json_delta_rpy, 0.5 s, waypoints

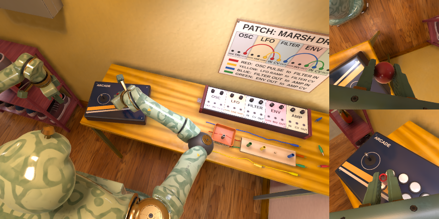R 535 48 140, 37 63 -69, 86 -51 -1, 13. L 451 291 165, -1 0 -100, 61 79 0, 32. Base. Camera 141 -281 897, 44 13 -89, 24 -97 -2

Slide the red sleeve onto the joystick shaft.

{"right": {"position": {"x": 8.3, "y": 93.1, "z": -8.6}, "rotation": {"roll": 0.6, "pitch": -0.3, "yaw": 8.3}, "grip": 0.09}, "left": {"position": {"x": -0.1, "y": 0.1, "z": 0.1}, "rotation": {"roll": -0.1, "pitch": 0.0, "yaw": 0.0}, "grip": 0.00}, "base": {"forward": -0.1, "left": -0.8, "turn_left": 0.0}}
